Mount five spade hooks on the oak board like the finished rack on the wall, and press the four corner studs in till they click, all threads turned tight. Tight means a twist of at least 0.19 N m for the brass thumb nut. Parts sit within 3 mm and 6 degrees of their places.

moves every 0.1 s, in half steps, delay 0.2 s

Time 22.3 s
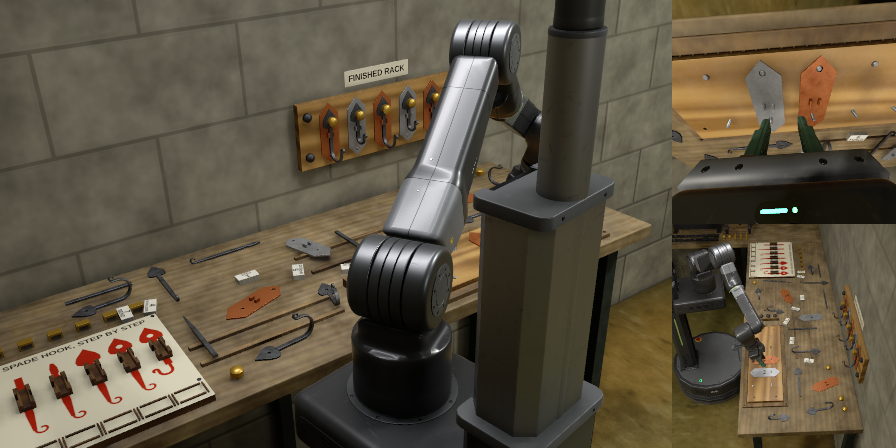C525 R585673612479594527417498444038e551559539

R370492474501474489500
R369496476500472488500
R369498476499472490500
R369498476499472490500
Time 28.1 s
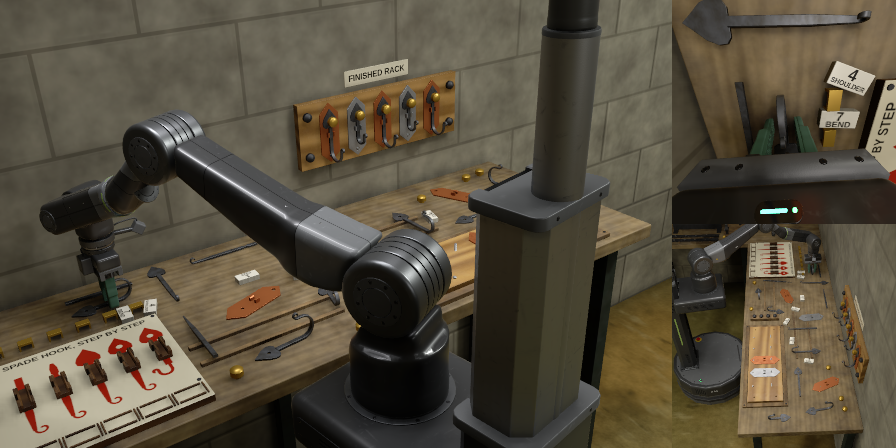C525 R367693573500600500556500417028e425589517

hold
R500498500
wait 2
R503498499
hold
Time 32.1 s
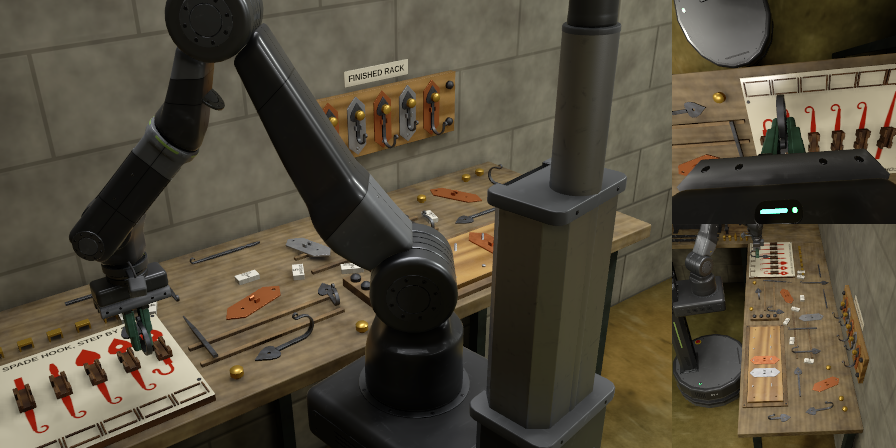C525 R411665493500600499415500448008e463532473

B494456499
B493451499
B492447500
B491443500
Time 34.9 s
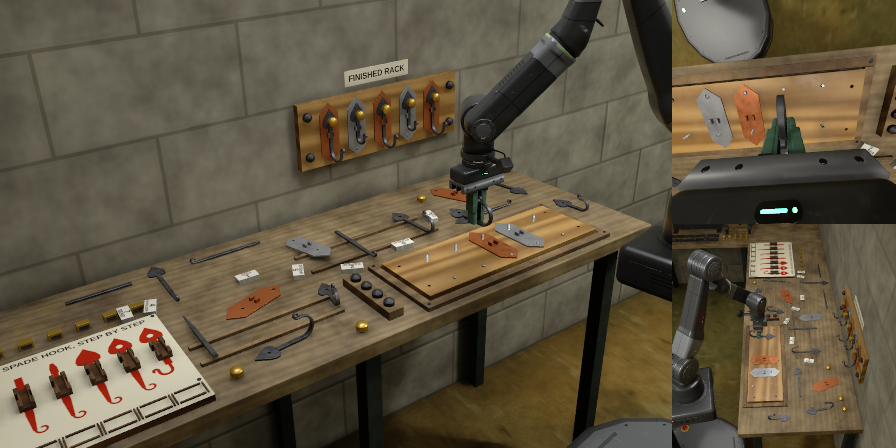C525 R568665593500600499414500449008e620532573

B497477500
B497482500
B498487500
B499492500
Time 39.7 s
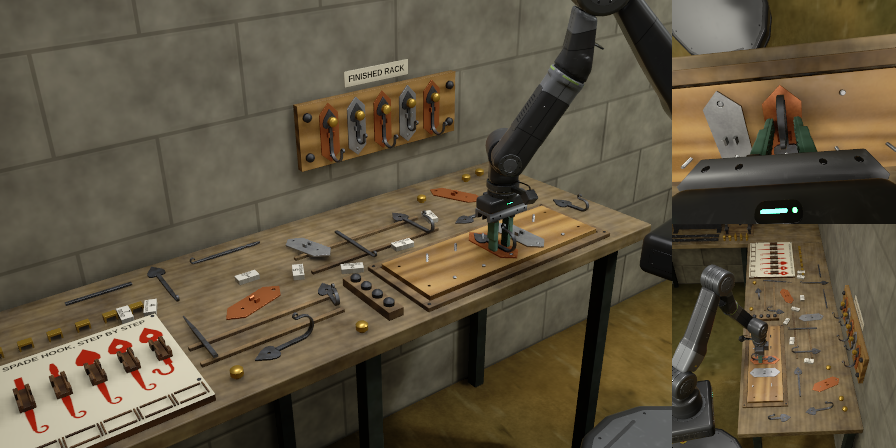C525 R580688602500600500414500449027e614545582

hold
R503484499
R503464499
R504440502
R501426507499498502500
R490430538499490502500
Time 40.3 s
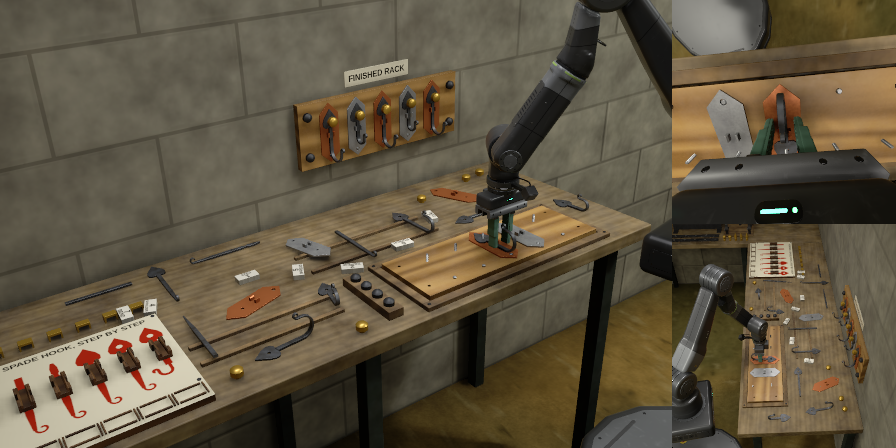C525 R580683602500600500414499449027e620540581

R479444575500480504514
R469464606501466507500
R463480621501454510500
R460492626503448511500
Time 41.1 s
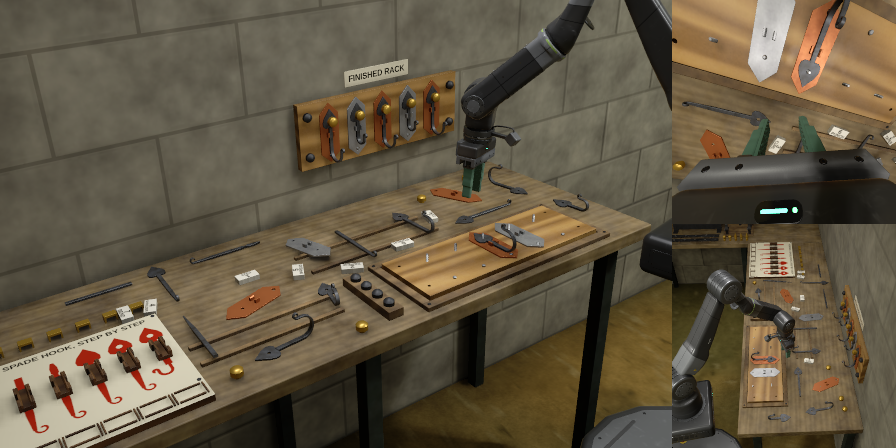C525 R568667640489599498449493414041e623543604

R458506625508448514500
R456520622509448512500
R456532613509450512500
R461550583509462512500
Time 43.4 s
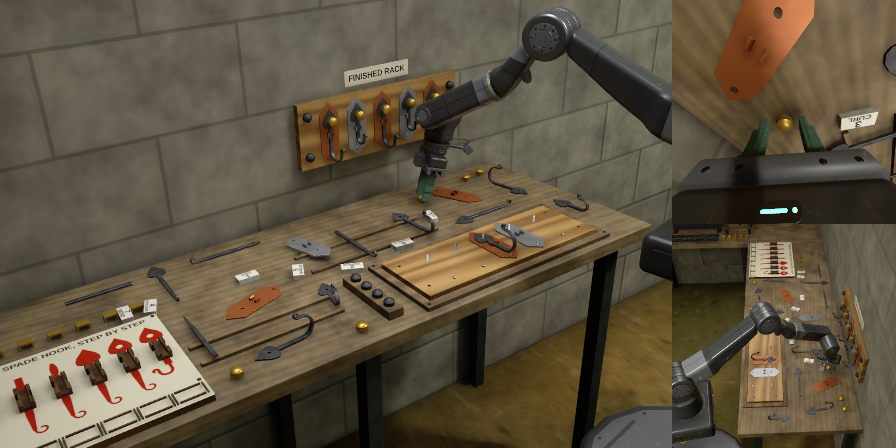C525 R547691684476597497513500401041e610577631

hold
R502498501500500500475
hold
hold
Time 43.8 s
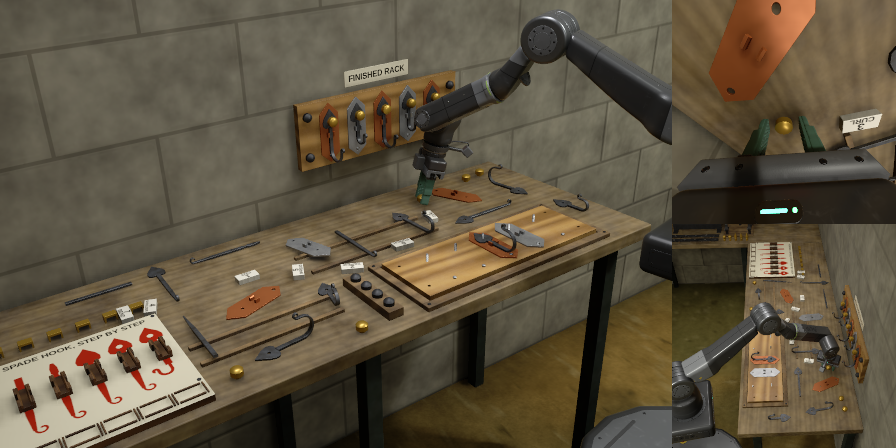C525 R547692683475597497513500401041e609577631

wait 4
R501498498500500500490
hold
hold
hold
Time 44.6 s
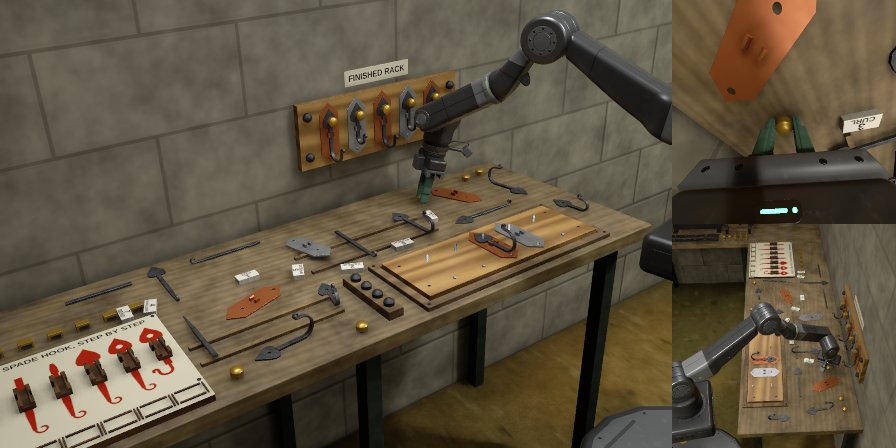C525 R546692683476597497513500401024e609577631

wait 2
R507482499
R512462500502498501500
R519434494503490499500
R529410484502478496500
R540398460503462495500
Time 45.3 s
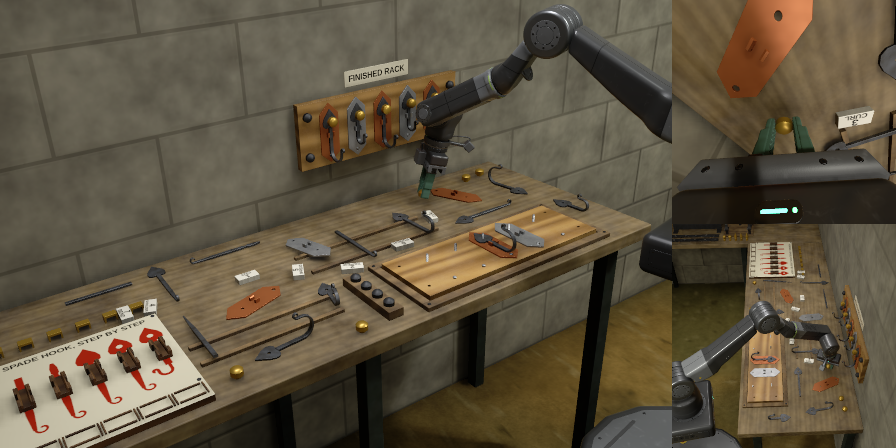C525 R548685683476597497516501401024e612571629

R548400433501446494500
R549420403501438494500
R548446385500438496500
R544472371500438496500
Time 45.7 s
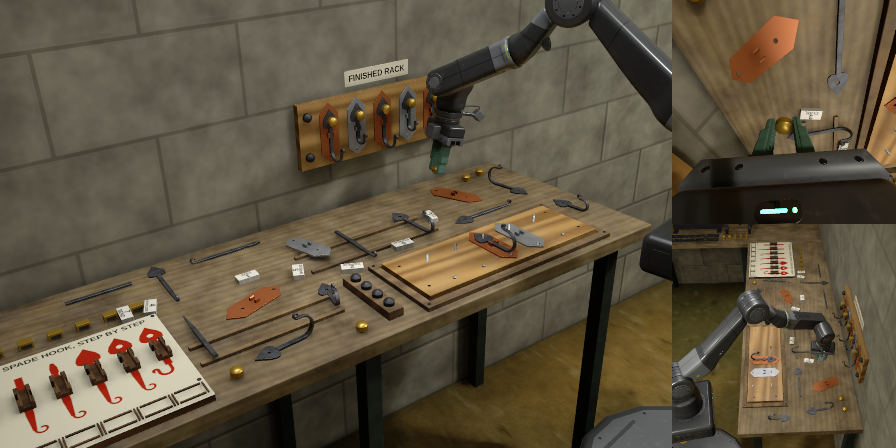C525 R558665670482598491550501413024e621553620

R541488367499438497500
R540504365496438498500
R538516365496438500500
R535532371495438502500
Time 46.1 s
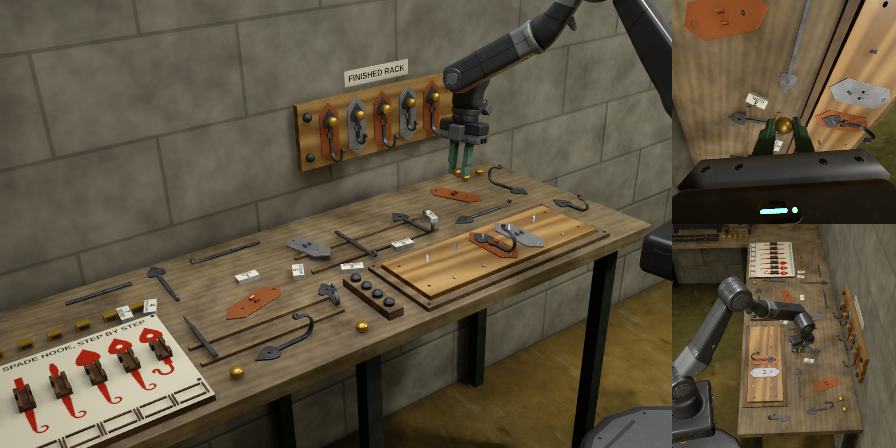C525 R567662642489598484583500445024e626542606

R531548382494440503500
R522562410495452502500
R512566441495466502500
R506552469
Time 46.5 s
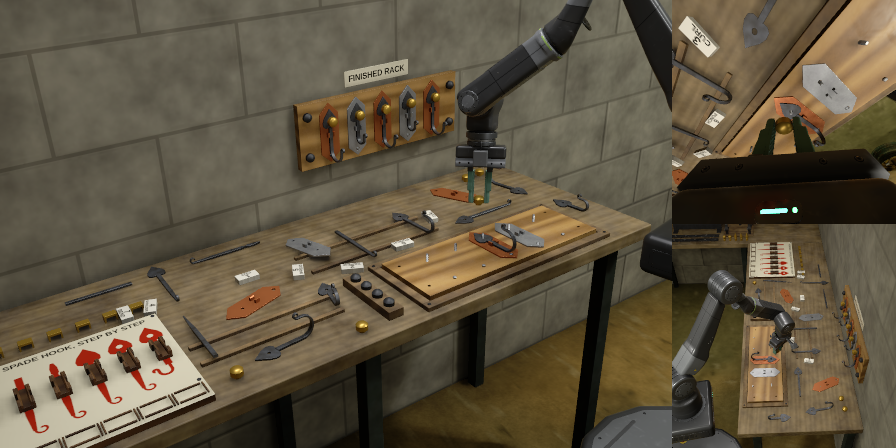C525 R573672617496597478599500484024e622541597

R503532486499496502500
R503514495
R503502499500500500500
hold
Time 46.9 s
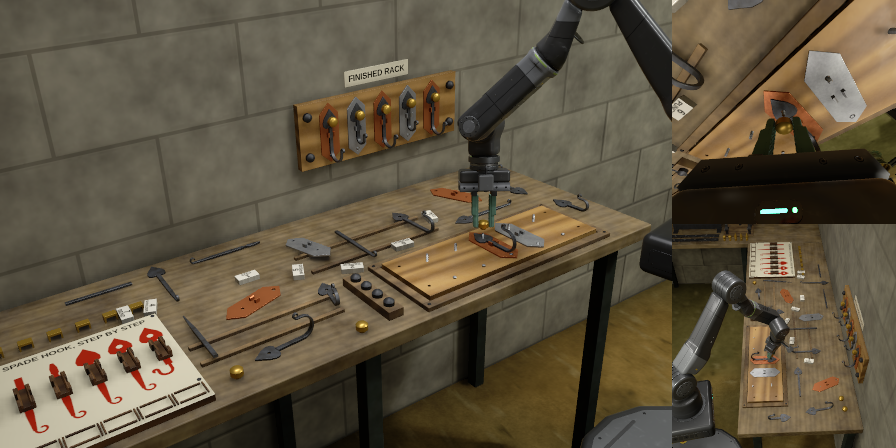C525 R573680613497597476600501492024e617545597

hold
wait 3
R502500501
R502502501
R502506501
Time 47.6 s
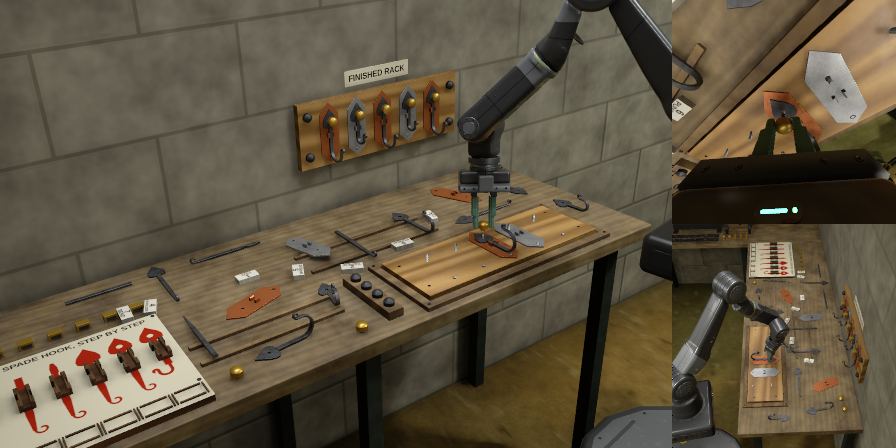C525 R573680613498597476600500491024e617546597

R502508501
R502510501
R503510499
R503508499
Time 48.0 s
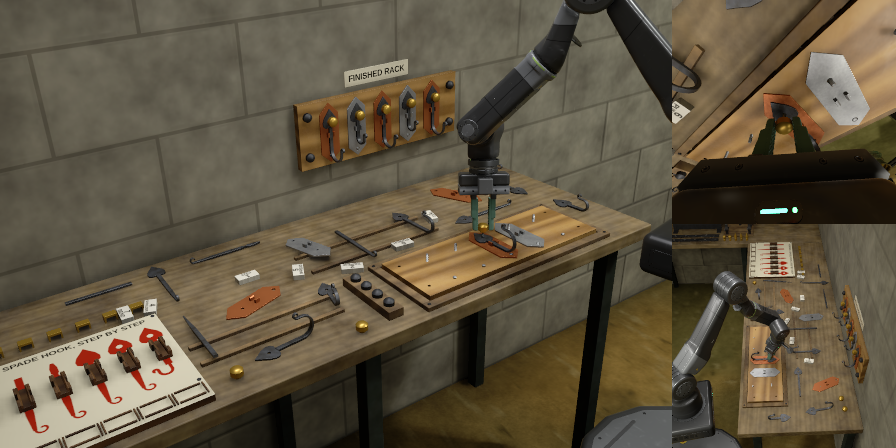C525 R573682613498597476600500491024e616547598

R502508501
R502506501
R502502501
hold
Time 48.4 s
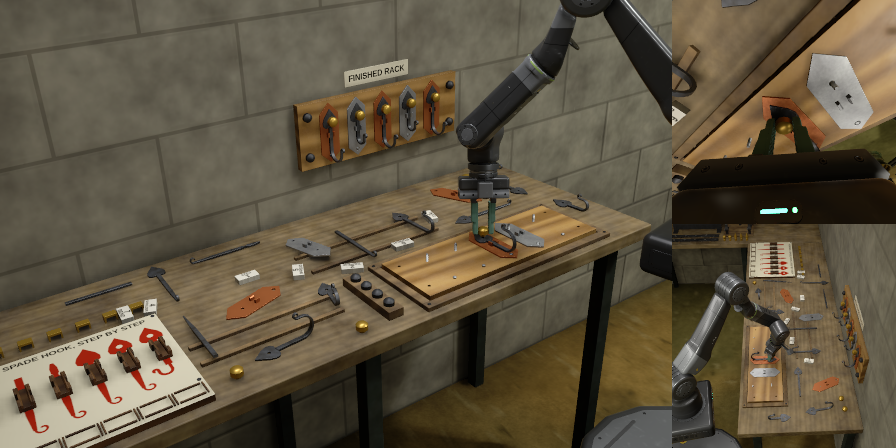C525 R573684613498597475600500492024e615548598

hold
R502500501502500501510
R502500501502500501508
hold
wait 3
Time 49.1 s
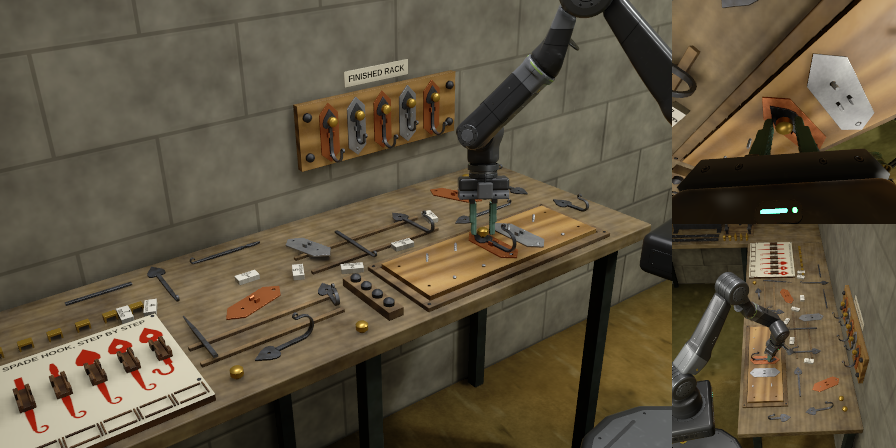C525 R573684614498597476600500491032e615548598

R505498498507500499500
R504498500519500499500
R503496499529500498500
R501496498533500498500
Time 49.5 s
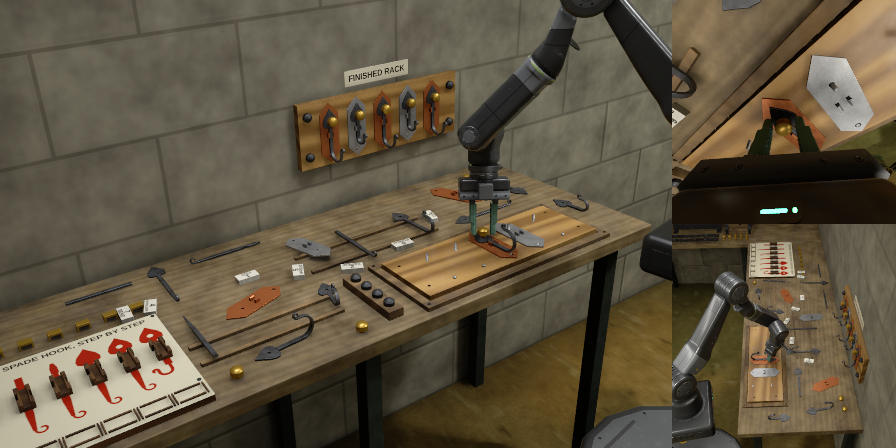C525 R574685614498598482600500491032e615548595

R500498500527476501500
R502498501512432502500
R502498501504402500500
R502498501502392501500
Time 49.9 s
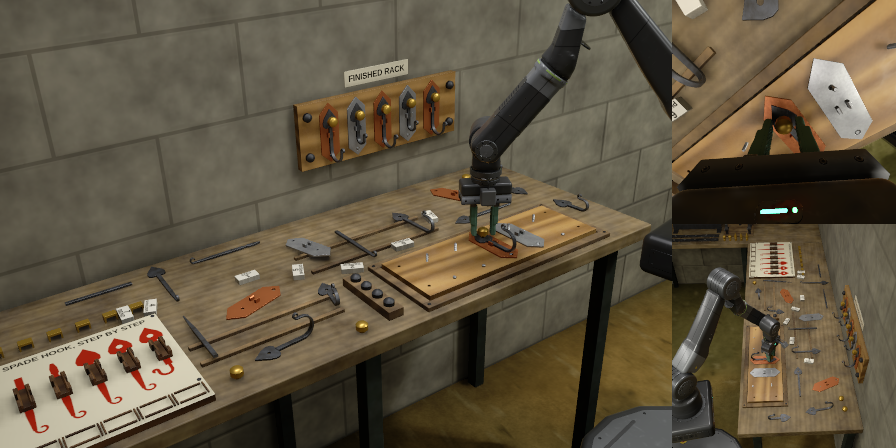C525 R573684614500600500599500515032e614546589

R503500499500392500500
R503498499500392500500
R503498499500416500489
R503498499500458500500
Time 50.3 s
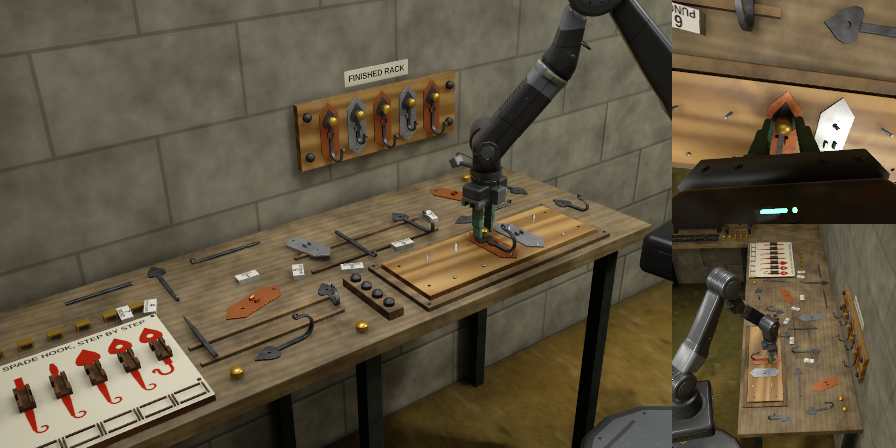C525 R573684614500600500558500582032e614546589

hold
hold
hold
hold
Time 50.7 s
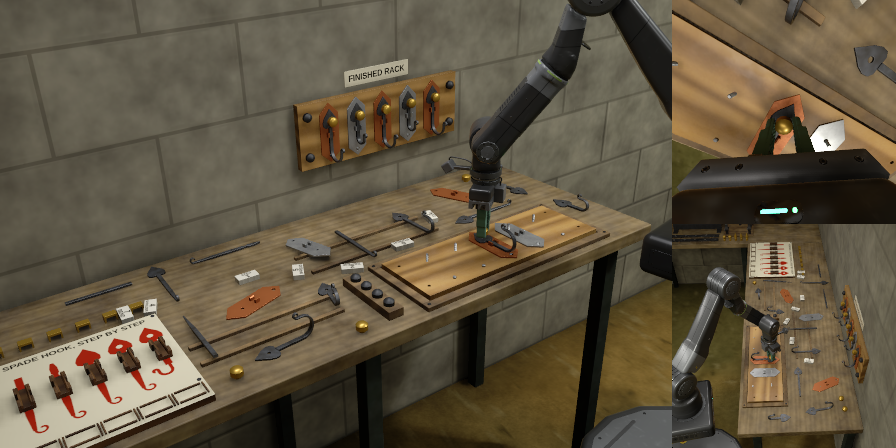C525 R573684614500600500541500591024e614546588

R503498499500550500500
R503498499500600500500
R503498499499618502500
R503498499499620502500
R502498501500620500500
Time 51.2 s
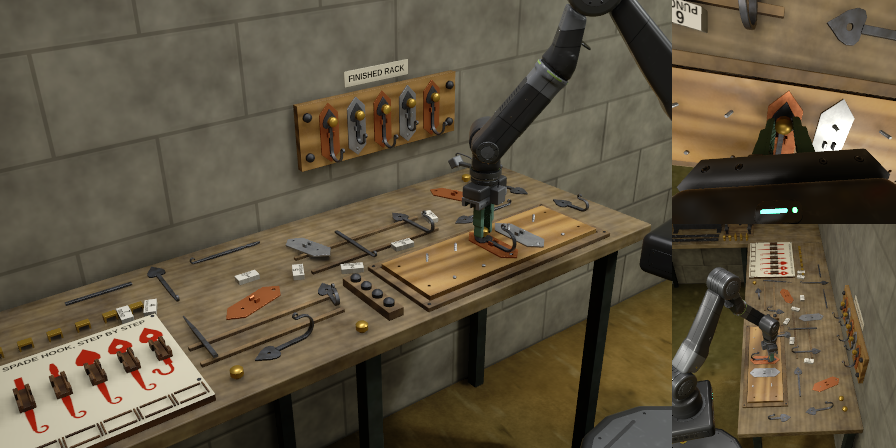C525 R573684614500600500585500553024e614546588

R502498501500620500500
R503498499500620500500
R503498499499620502500
R503498499499620502500
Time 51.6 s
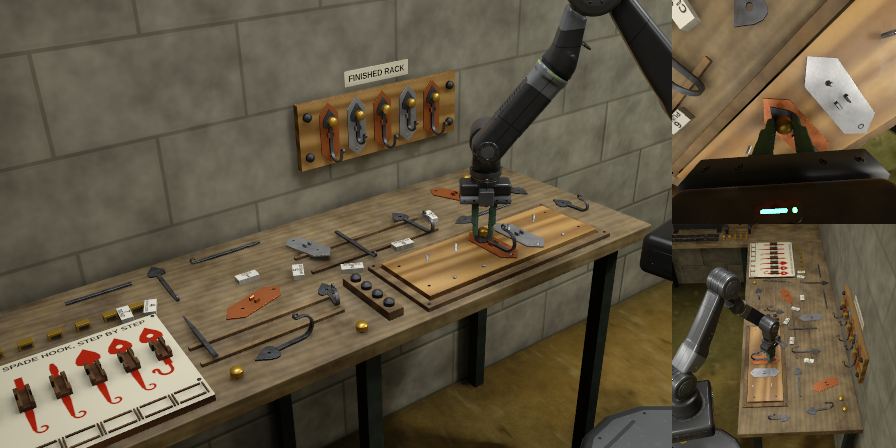C525 R573684614500600500594500467024e614546588

R503498499500620500500
R503498499500620500500
R503498499499620502500
R503498499499620502500
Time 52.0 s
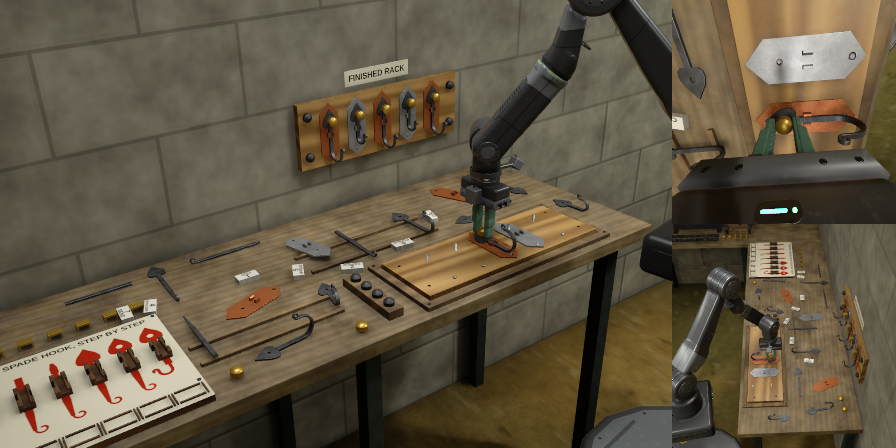C525 R573684614500600501533501406024e614546588

R503498499498620499500
R503498499498620499500
R503500499499620502500
R503500499499620502500
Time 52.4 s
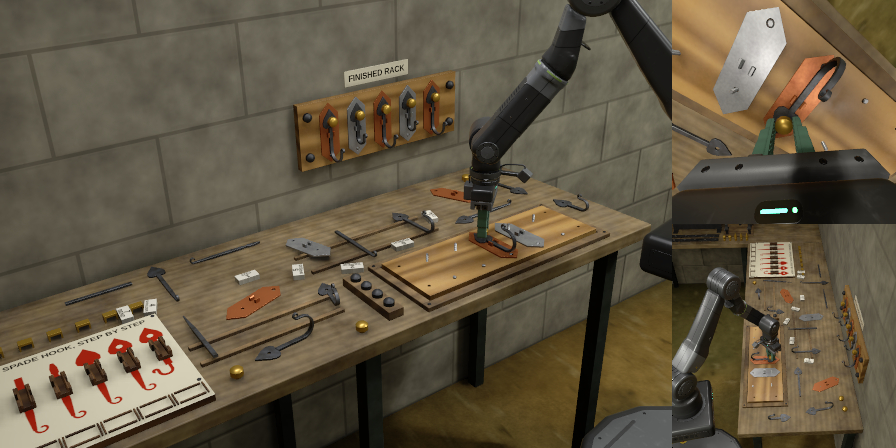C525 R573684614500600500447500415024e614546588

R503500499499620502500
R503500499500620500500
R503500499500620500500
R503500499499620502500
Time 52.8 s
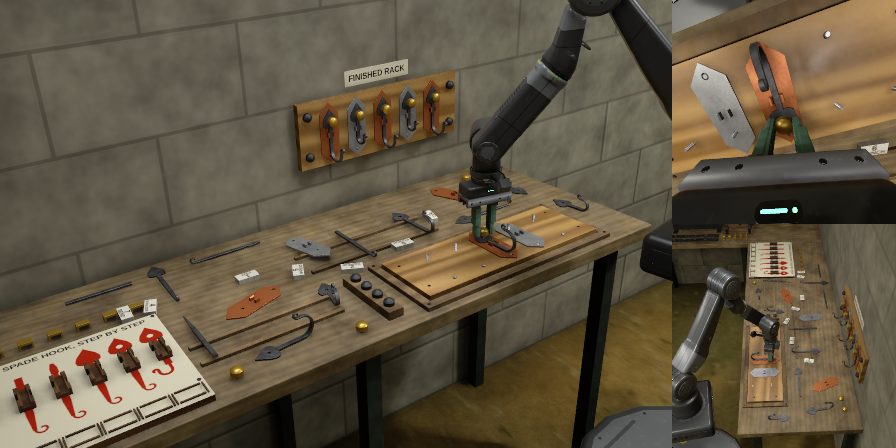C525 R573684614500600500401500489024e614546588

R503500499499620502500
R503500499499620502500
R503500499500620500500
R503500499500620500500
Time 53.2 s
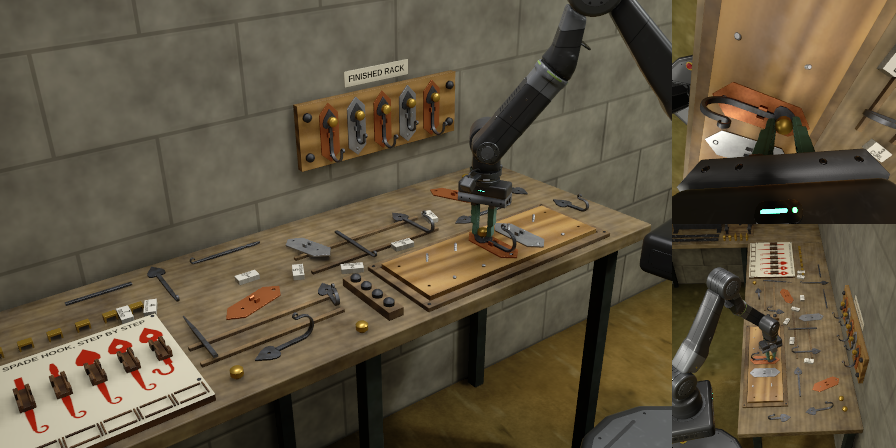C525 R573684614500600500429500571024e614546588

R503500499499612502509
R503500499499570502500
R503498499500526500500
hold
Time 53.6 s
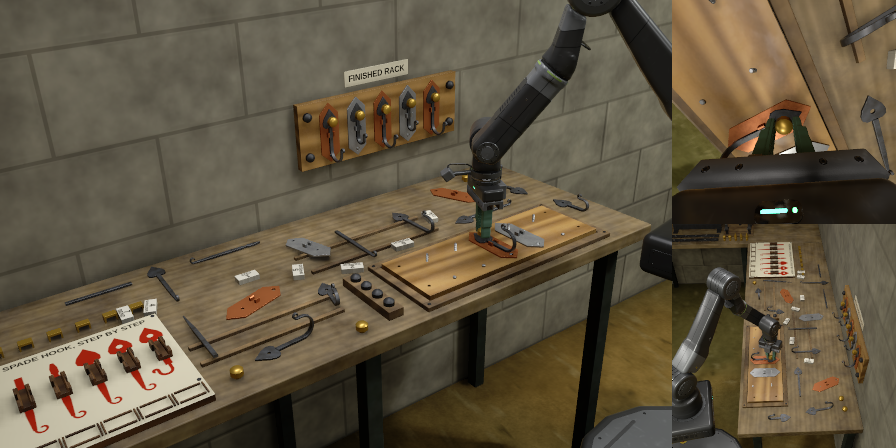C525 R573684614499600500496500600024e614546589

hold
hold
R502498501500492500500
R502498501500450500500
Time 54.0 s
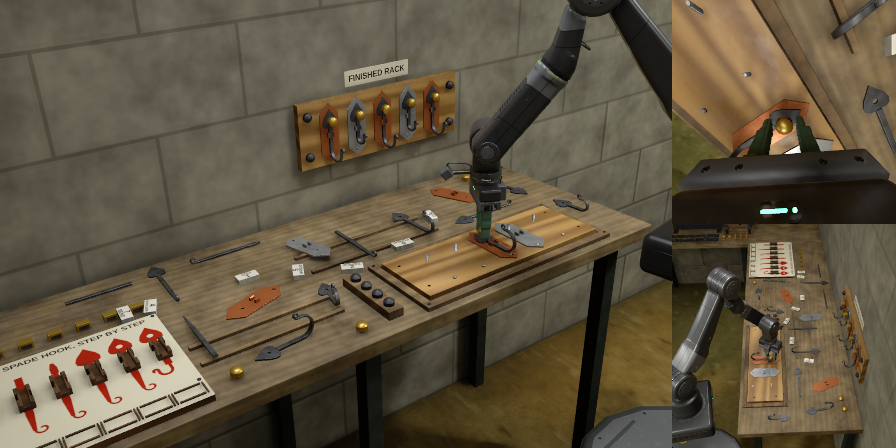C525 R573684613500600500498500600033e614546588

R502500501500406500500
R503498499500384500500
R503498499500380500500
R503498499500380500500
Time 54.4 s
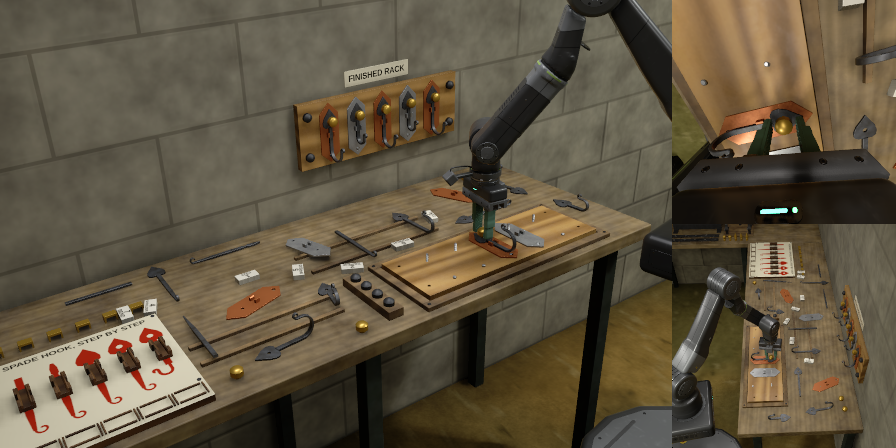C525 R573685614500600500443500582033e614546589

R503498499500380500500
R502498501500380500500
R502498501500380500500
R503498499500380500500
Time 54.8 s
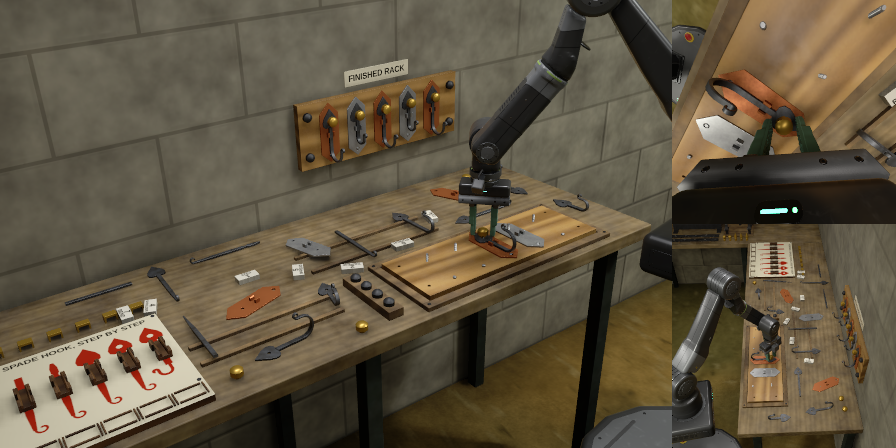C525 R573685614500600500400500507033e614546588

R503498499500380500500
R503498499500380500500
R504498500500380500500
R504498500500380500500
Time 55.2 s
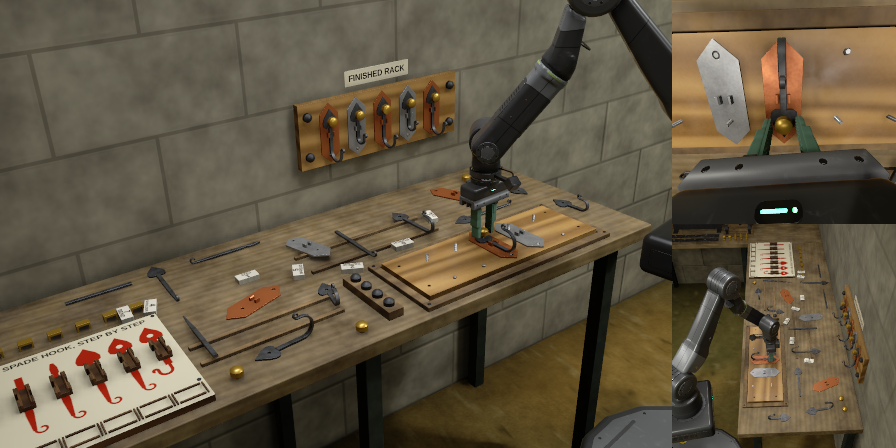C525 R573685614500600500433500426033e614546588

R502498501500382500500
R502500501500382500500
R503500499502380501500
R503498499502380501500
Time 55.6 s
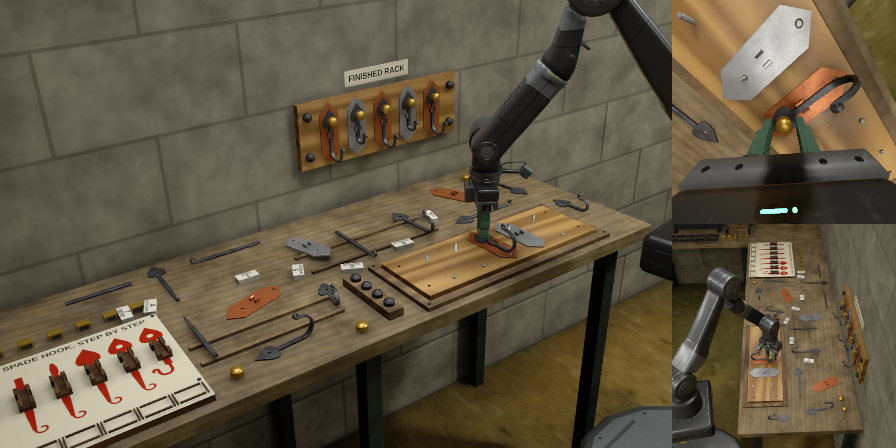C525 R573685614500600500515500401033e614546589

R503496499500380500500
R502498501500380500500
R502498501500380500500
R503498499500380500500
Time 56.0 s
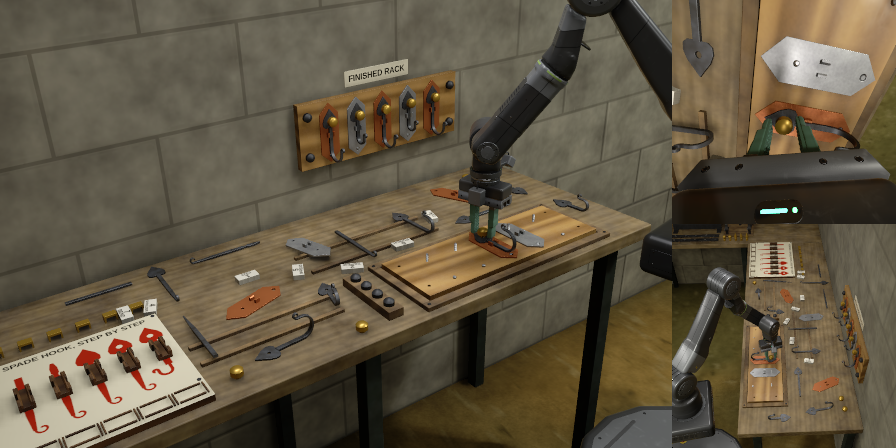C525 R573685614500600500587500450033e614546589

R503498499500380500500
R503498499502380501500
R503498499502380501500
R503498499500380500500
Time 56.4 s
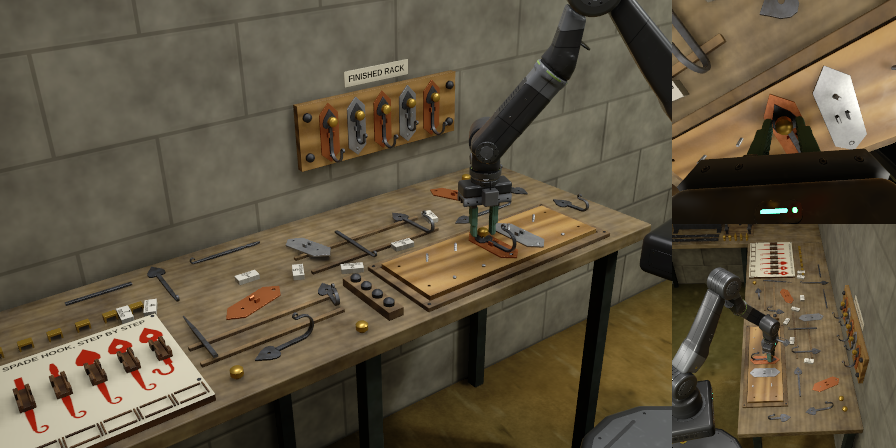C525 R573685614500600500593500537033e614546589

R502500501500388500489
R502500501500430500500
R503498499
hold
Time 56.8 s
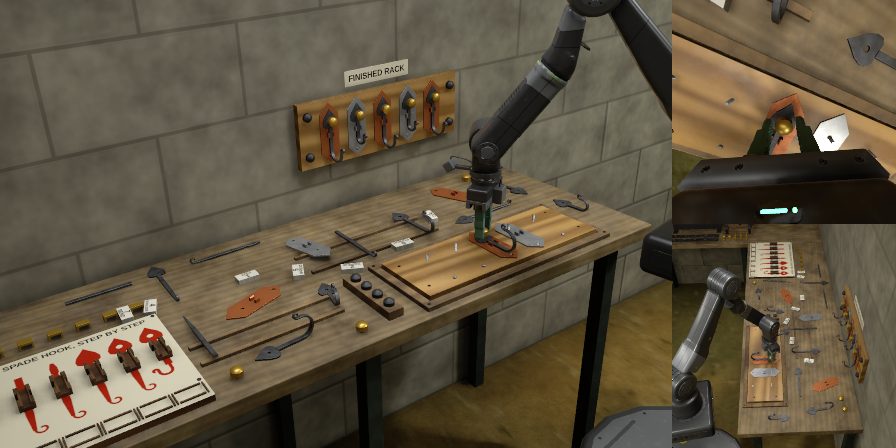C525 R573685614500600500543500590033e614546589

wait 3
R503498499500500500497
hold
hold
R503498499499548502500
R503498499499598502500
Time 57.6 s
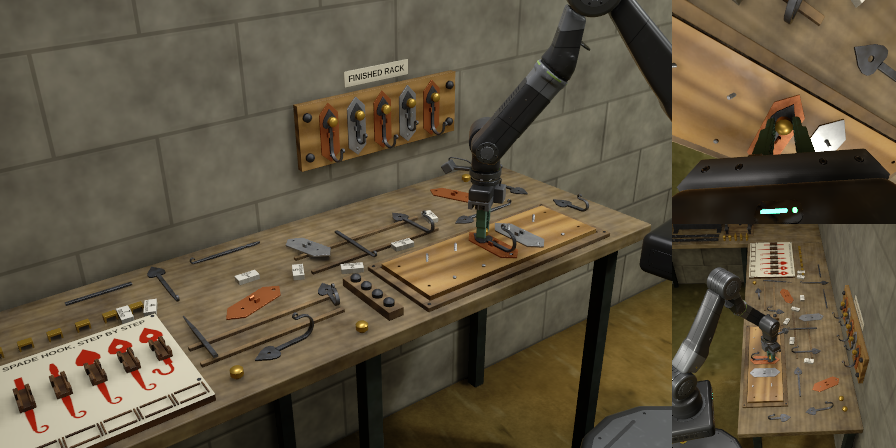C525 R573685614500600500542500591024e614546588

R503498499500618500500
R503498499500620500500
R503498499500620500500
R503498499500620500500
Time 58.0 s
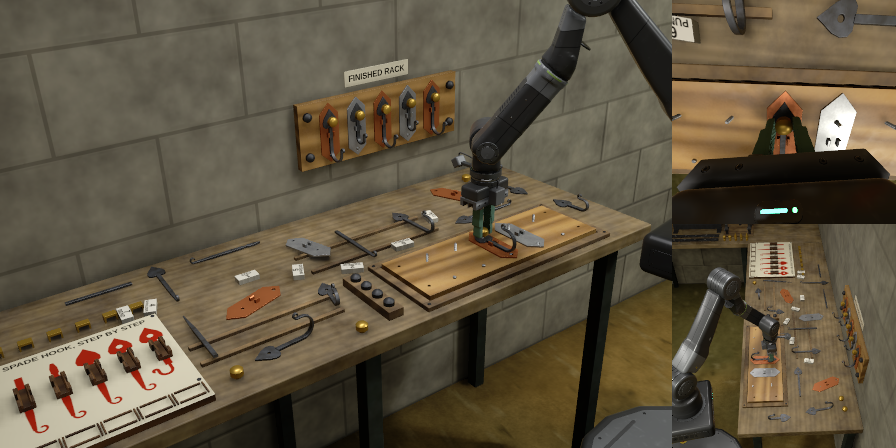C525 R573685614500600500590500543024e614546588

R503498499499620502500
R503498499499620502500
R503498499500620500500
R503498499500620500500
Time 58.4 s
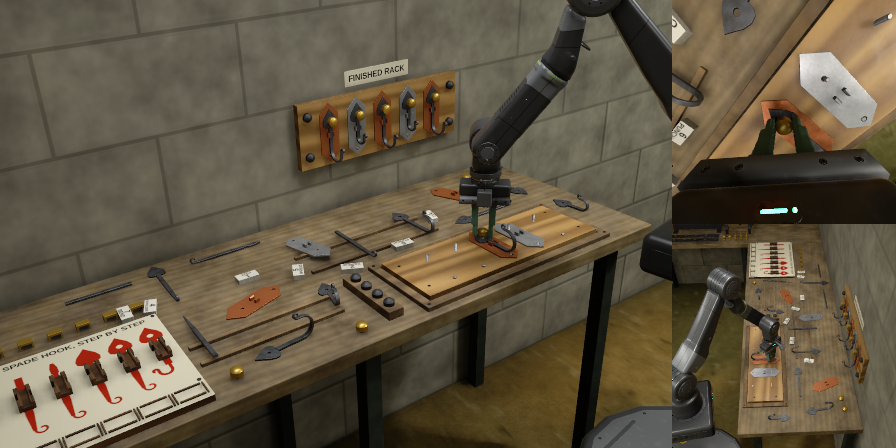C525 R573685614499600500590501456024e614546589

R503498499499620502500
R503498499499620502500
R502498501499620502500
R502498501500620500500
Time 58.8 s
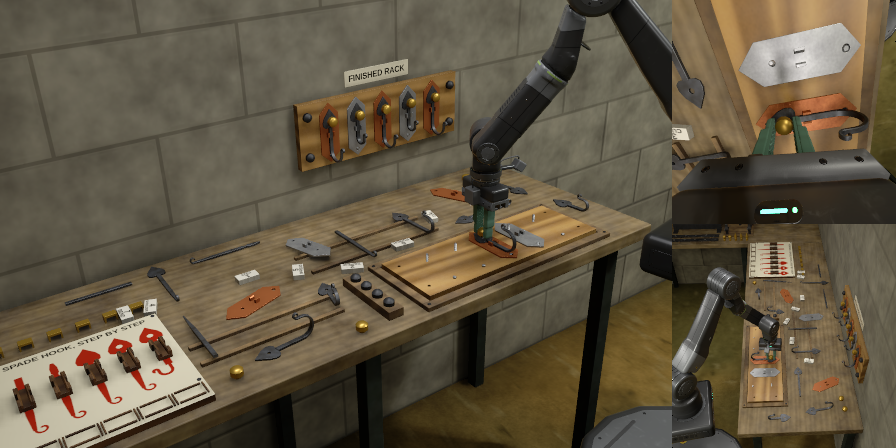C525 R573685614500600500522501402024e614546588

R502498501500620500500
R502498501499620502500
R502498501499620502500
R502498501499620502500
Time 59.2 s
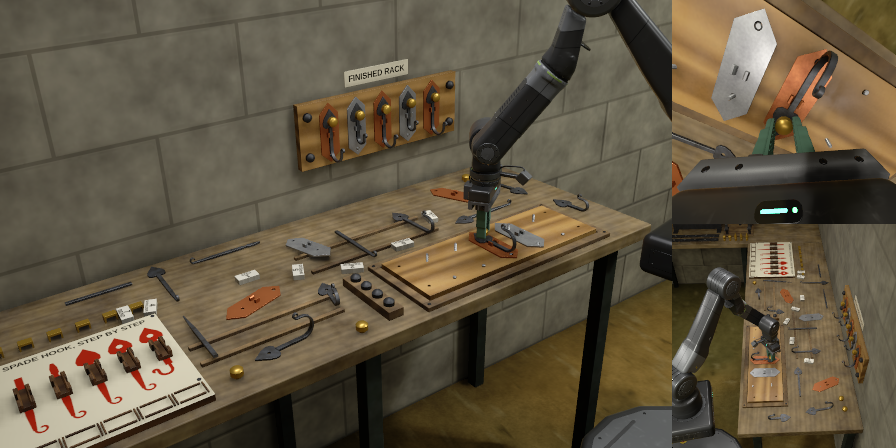C525 R573685613500600500438500422024e614546588

R502498501499618502500
R502498501500618500500
R502498501500620500500
R502498501499620502500
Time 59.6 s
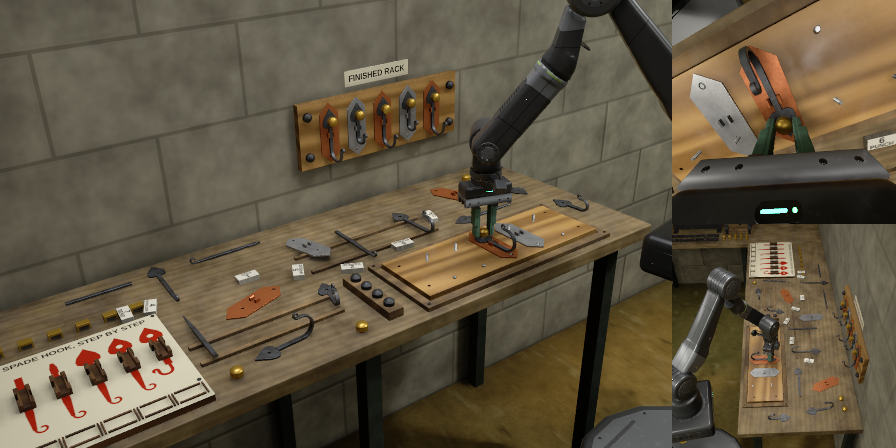C525 R573685613500600500400500499024e614547589

R502498501499620502500
R502500501500620500500
R502500501500620500500
R502500501500612500508
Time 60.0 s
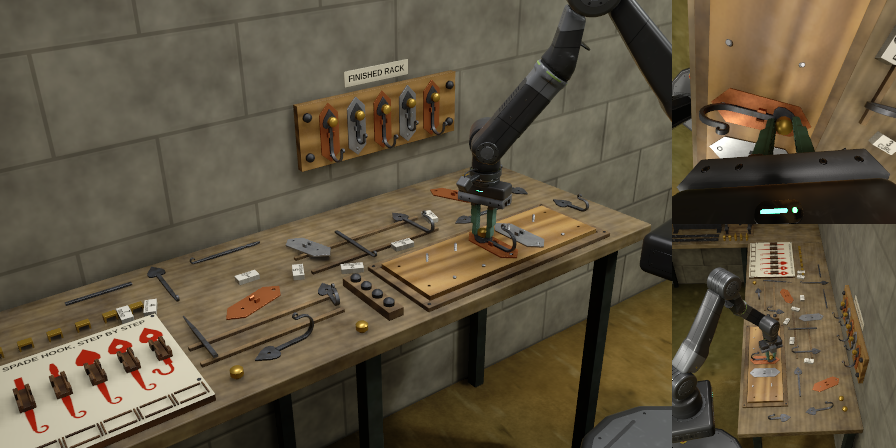C525 R573685613500600500437500578024e614547589

R503498499500570500500
R503498499500526500500
hold
hold
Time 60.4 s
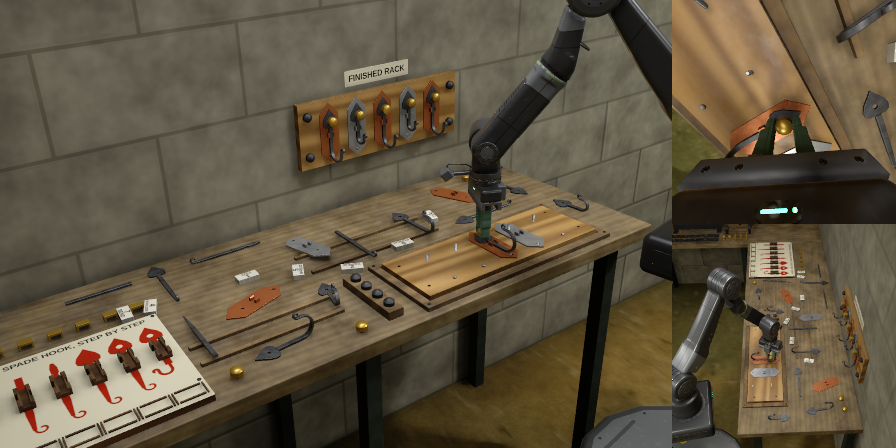C525 R573685614500600500497500600024e614547589

hold
R502500501502490501500
R504500502502450501500
R504498500500406500500
